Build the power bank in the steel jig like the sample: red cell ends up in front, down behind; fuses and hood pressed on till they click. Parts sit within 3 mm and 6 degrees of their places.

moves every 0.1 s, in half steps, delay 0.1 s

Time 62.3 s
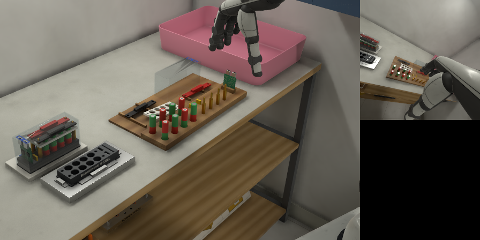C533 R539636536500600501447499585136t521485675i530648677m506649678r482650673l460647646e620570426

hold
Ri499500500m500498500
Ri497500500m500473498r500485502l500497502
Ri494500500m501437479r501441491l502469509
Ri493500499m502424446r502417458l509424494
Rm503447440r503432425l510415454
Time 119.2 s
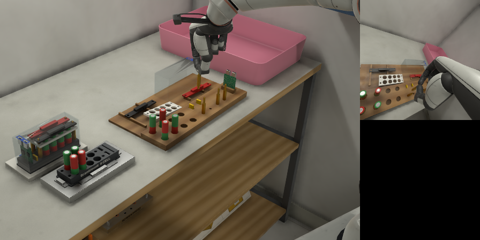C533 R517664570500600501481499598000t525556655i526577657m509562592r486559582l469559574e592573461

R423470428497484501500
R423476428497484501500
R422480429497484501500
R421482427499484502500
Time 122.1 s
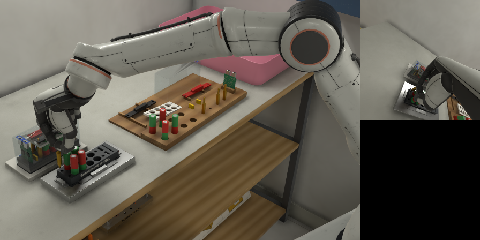C533 R435679497500600501433499574000t525556655i526577657m509562592r486559582l469559574e558587452

R505506502495500498500
R505508504
R504508502498500499500
R504508500
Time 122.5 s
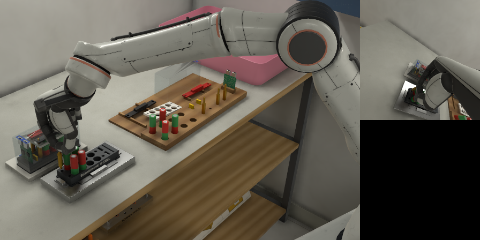C533 R436681498501600498433502574000t525556655i526577657m509562592r486559582l469559574e557588453

R503506499
R503504499
R503504499
R503506499
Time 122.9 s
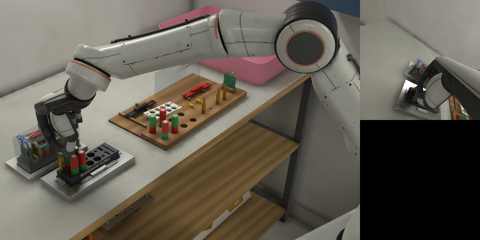C533 R436683498501600498433503574000t525556655i526577657m509562592r486559582l469559574e557588453

R502506501t500504498m500501500r500501499
R503506499
R503502499
hold
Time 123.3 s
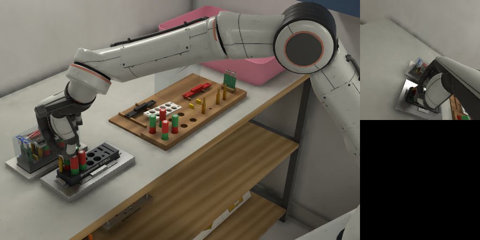C533 R436684498501600498433503574000t524556655i526576657m509563591r486560582l469559574e557588453

hold
Rt500502499i501498499
Rt500501500i500499500
Rt500499500i500501500
Rt500498500i499502500
Rt500497500i499503500
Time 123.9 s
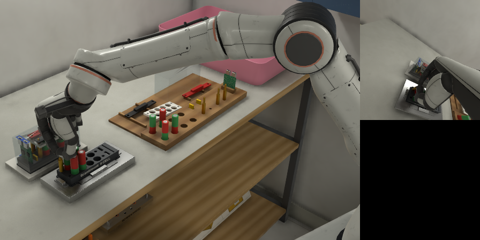C533 R436684498501600498433503574000t524555655i526577657m509563591r486560582l469559574e557588453

Rt500494500i499507500m500500503r500499502l500498503
Rm500501506r500500505l500498505
Rm500500506r500499505l500499505
Rm500501506
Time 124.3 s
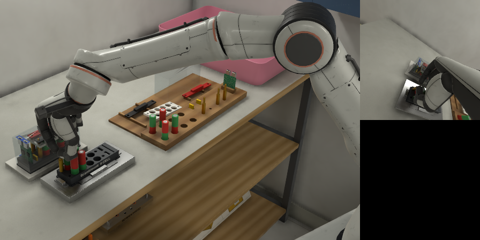C533 R436685498501600498433503574003t524550655i525584657m509563596r486559585l469557578e557588453

Rm500500503r500500503l501500502
R503492499m500500503r500500503l501500502
R503484499m500500503r500500503l500500502
R508476506m500500503r500500503l500500502
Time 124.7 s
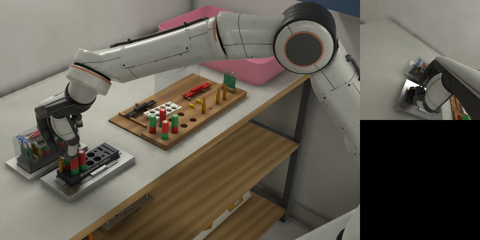C533 R436684498501600498433503574004t524549655i525585657m509563601r486559589l469557581e557588453

R519476515500502500500m500500503l500500502
R537480530r500499502
R554484546500504500500m500499502l501499501
R566486558499506502500r500499502l501499501
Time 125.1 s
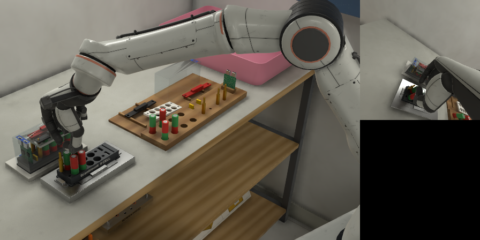C533 R441680502501600498434502575004t524549655i525585657m509563604r486558592l469557583e562584454

R576488565500506500500l501499501
R580490570502506501500r500499501
R580492570502504501500
R580496570501506498500
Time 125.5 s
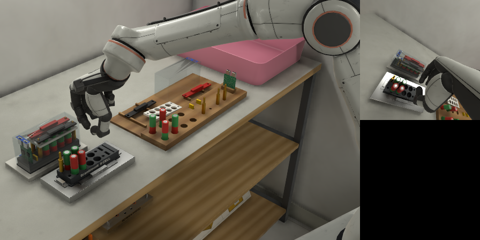C533 R457678517500600498437501578003t524549655i525585657m509562605r486557594l470555584e573579457

R580496571501506498500
R581496572501506498500
R581496572503506499500
R580498570503506499500
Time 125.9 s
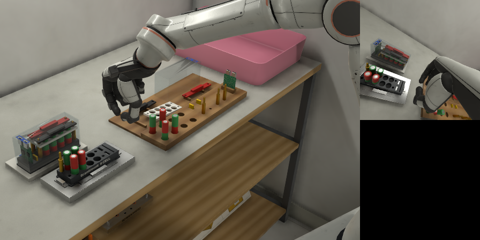C533 R475677533500600498441502580003t524549655i525585657m509562605r486557594l470555584e581576459

R580498570500506500500
R580498570500506500500
R580500570503506499500
R580500571503506499500
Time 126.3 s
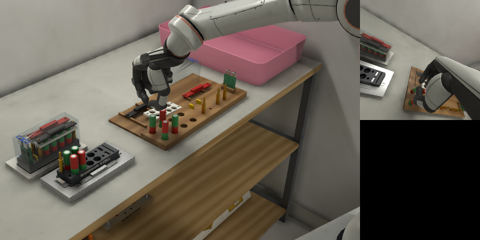C533 R492677548500600499444501583003t524549655i525585657m509562605r486557594l470555584e587575461

R580500570
R580502571503506499500
R580502570503506499500
R580504570502506501500
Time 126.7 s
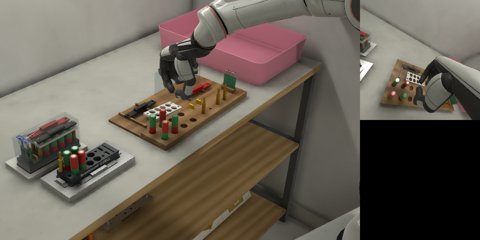C533 R509678564500600499447500585003t524549655i525585657m509562605r486557594l470555584e591575465

R581504572502506501500
R577508568501506498500
R576508565503506499500
R571510561503506499500
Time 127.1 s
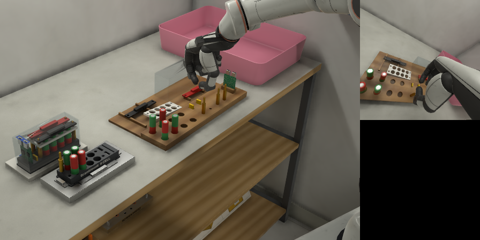C533 R526680579500600499451500587003t524549655i525585657m509562605r486557594l470555584e594576471

R559512549
R541516536503504499500
R520516518
R509512504
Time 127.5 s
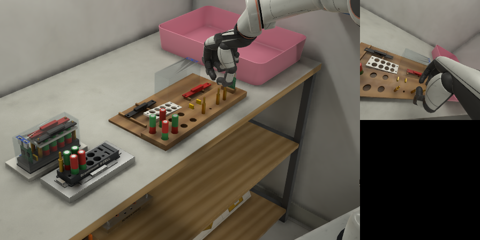C533 R537683589500600500453500589003t524549655i525585657m509562605r486557594l470555584e595578476

hold
R501500498500500500500
hold
hold
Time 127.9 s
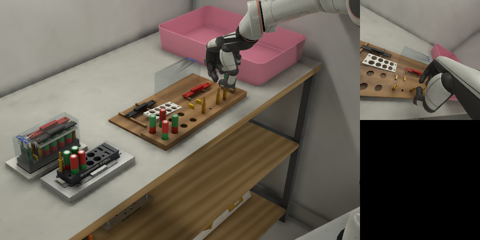C533 R537685590500600501454499589003t524549655i525585657m509562605r486557594l470555584e595578476

hold
R501508498
R501516498
R501520498
R501516498
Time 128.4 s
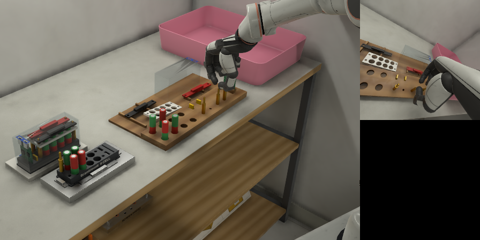C533 R537688590500600500454500589003t524549655i525585657m509562605r486557594l470555584e594579477

R501510498
R501504498
hold
R503500499
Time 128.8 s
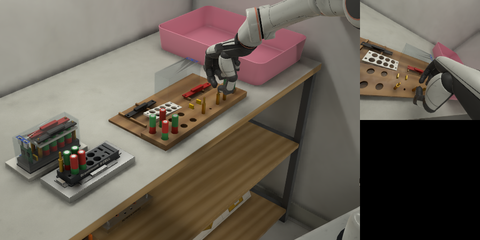C533 R537689590500600501454499589003t524549655i525585657m509562605r486557594l470555584e594579478

Rt500503500i500497500
Rt500505500i501495500
Ri501495500
Rt500504500i501494500
Rt500503500i500494500
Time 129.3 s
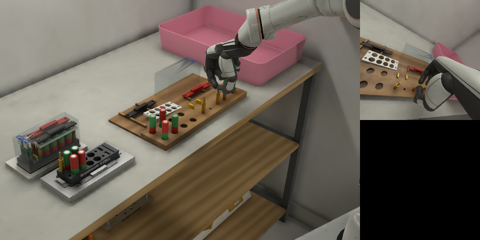C533 R537690590500600501454499589000t524553655i526580657m509562605r486557594l470555584e594579478

Rt500503500i500495500
Rt500504500
Rt500501499i500498498
R501498498t501503498i501495497m500500497r500501496l500501497
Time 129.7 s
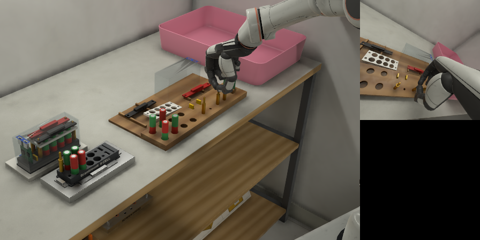C533 R537690590500600501454499589000t524556656i526576658m509562605r486557594l470555584e594579478

Rm500500495r500500496l501500496
Rt501504498r500500496l501501496
R501496498m500500495r500500496l501501496
R501486498m500500496r500500496
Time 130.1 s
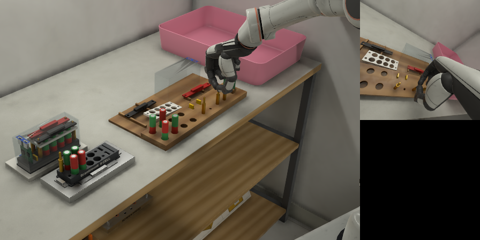C533 R537690590500600501454499589000t524555655i526575657m509562600r486557589l470556580e594579478

R501472498m500500496r500501496l500501497
R499450497m500500496r500501496l500501497
R493434490500498500500
R473426472500492500500m500501497r499501497l500501498
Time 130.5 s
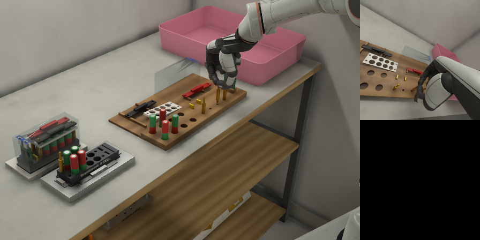C533 R537682589500600501453499589000t524555655i526575657m510562594r486558584l470558576e595577474

R453430450500486500500
R438440434498482499500r499502498
R434454428498482499500
R427462425498480499500
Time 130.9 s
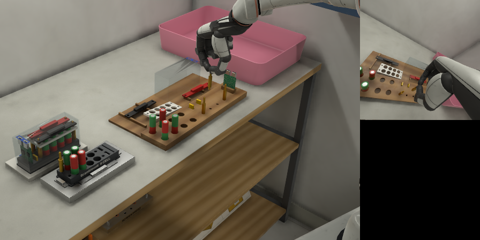C533 R526668578500600501444499583000t524555655i526575657m510563592r486559582l469559574e596574465

R424468421497480501500
R427472423499480502500
R426476420499478502500
R426478422497478501500
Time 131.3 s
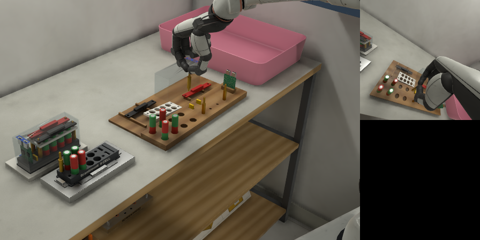C533 R510662562500600502433499574000t524555655i526575657m510563592r486560581l469559574e595572459

R422482420497478501500
R424484421497480501500
R424486421497480503500
R424490421497480503500
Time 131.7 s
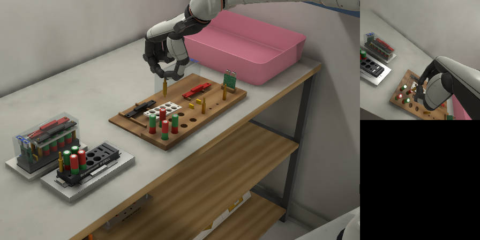C533 R493658544501600501422500562000t524555655i526575657m510563592r486560581l469559574e593572456

R426492422499478502500
R424494421499478502500
R422496420499478502500
R426500422497480501500
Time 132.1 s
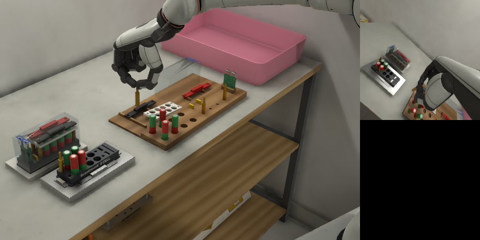C533 R475657527501600501413500549000t524555655i526575657m510563592r486560581l469559574e588573455

R424502421497480503500
R426506422498480504500
R426510422498478504500
R426518422499478502500
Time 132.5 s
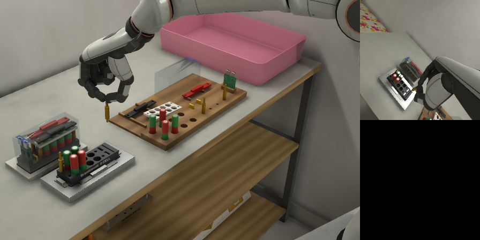C533 R458658510501600501406500535000t524555655i526575657m510563592r486560581l469559574e579576455

R428526426499480502500
R438542434498484504500
R453554450498488504500
R473562472498492504500
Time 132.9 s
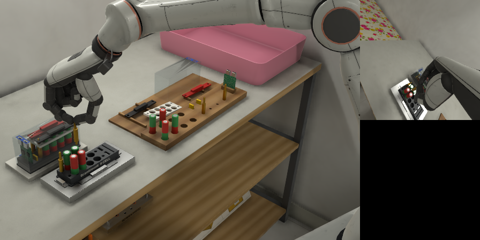C533 R443665495501600501402501521000t524555655i526575657m510563592r486560581l469559574e569581455

R490564489
R502550501
R504532502
R504514502
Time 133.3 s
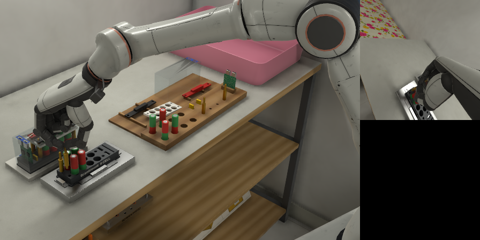C533 R440677493500600500402500519000t524555655i526575657m510563592r486560581l469559574e566583456

R504504502
hold
hold
hold
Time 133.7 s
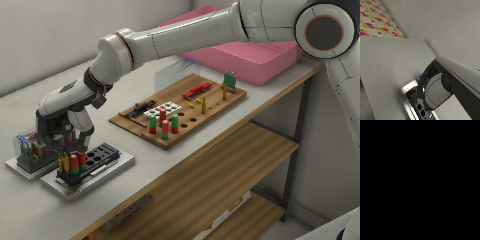C533 R440679493499600500402499519000t524555655i526575657m510563592r486560581l469559574e566583456

R502502501499500497500
R504506502500500496500
R504508502500500496500
R504506500
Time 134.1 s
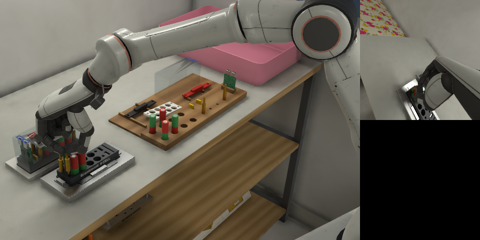C533 R441681493502600499402502519000t524555655i526575657m510563592r486560581l469559574e565583457

R503508499
R503508499
R503506499
R502504501
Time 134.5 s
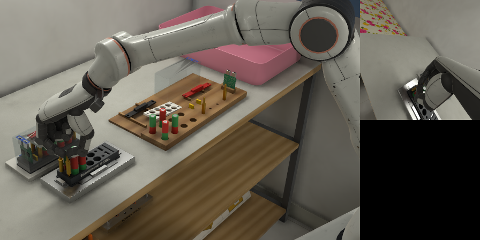C533 R441683493502600499402502519000t524555655i526575657m510563592r486560581l469559574e564584457

R502504501
R503506499t501505497i501496498
R503506499
R503502499
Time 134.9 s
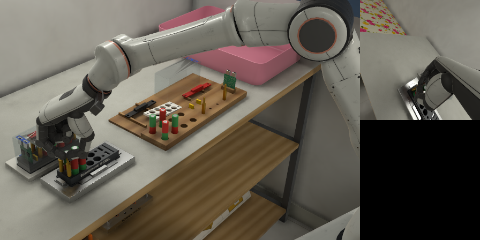C533 R441684493502600499402502519000t525555655i527576657m510563592r486560581l469559574e564584457

hold
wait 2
Rt500502499i500498499
Rt500500501i500499500
Rt500499500i500501500
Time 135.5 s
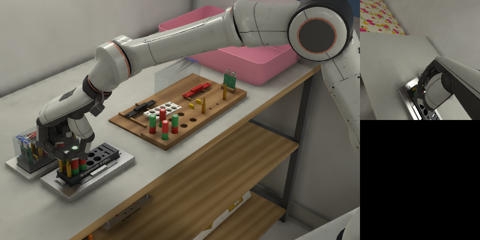C533 R441684493502600499402502519000t525555655i526575657m510563592r486560581l469559574e564584457

Rt500498500i500502500
Rt500497500i500503500
Rt500494500i499508500m500500503r500499502l500498503
Rm499499508l500498505
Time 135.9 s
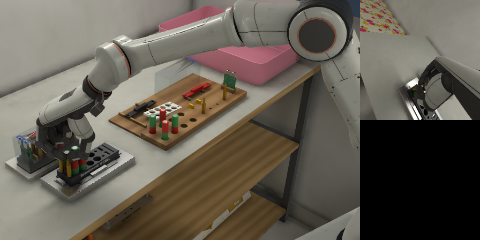C533 R441685493502600499402502519000t524551655i526580657m510563593r486559582l469558575e564584457

Rt500498499i499505499m499500509r500498509l500500505
Rm499499507l501500504
Rm500499505r500500505
R503492499m500500503r500500503l500500502
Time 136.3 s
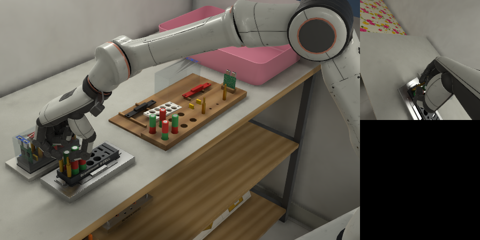C533 R441684493502600499402502519003t524549654i525585657m509561603r486558590l469557581e564584457

R503480499m500501503r500500503l500500502
R508464506500504500500
R518450519500512500500m500500501l501499501
R531446534500520500500l501499501
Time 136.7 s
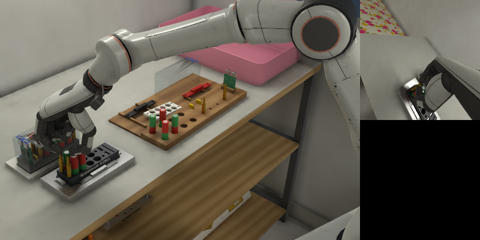C533 R442678495502600499403502523003t524549654i525585657m509562605r486557593l469557583e566582457

R543456546501528498500
R549466555501534498500l501499501
R552476559501536498500
R554482560501538498500
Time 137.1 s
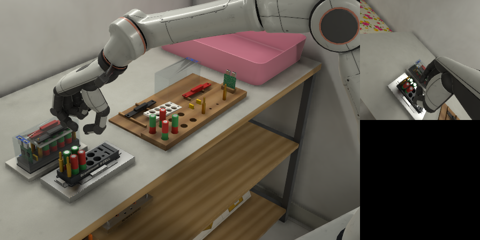C533 R452670506502600498411502546003t524549654i525585657m509562605r486557593l470556584e574578456

R553488557501536498500
R552492559501536498500
R552494559501536498500
R553496557502536496500
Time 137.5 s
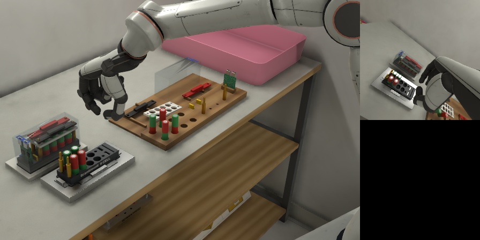C533 R463669519501600497427503568003t524549654i525585657m509562605r486557594l470556584e578576456

R553496557502536496500
R552500559501536498500
R554502560501536498500
R554504560502536496500
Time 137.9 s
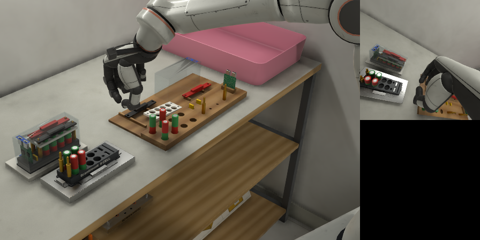C533 R474668532501600496448504585003t524549654i525585657m509562605r486557594l470556584e581576457

R552504559502536496500
R552506559501538498500
R553508557499538497500
R553510557499536497500
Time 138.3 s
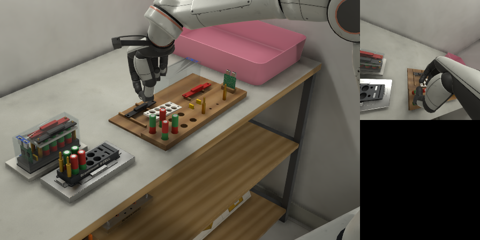C533 R485670545500600495474505596003t524549654i525585657m509562605r486557594l470556584e580577460

R552510559501536498500
R552512559501536498500
R555514558501536498500
R554516560501536498500
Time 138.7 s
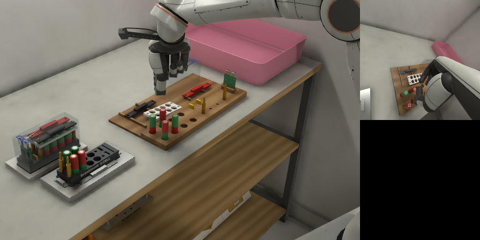C533 R496672558499600494501506600003t524549654i525585657m509562605r486557594l470556584e579579465

R552516559501536498500
R551520556501536498500
R553522557501536498500
R552524559501538498500
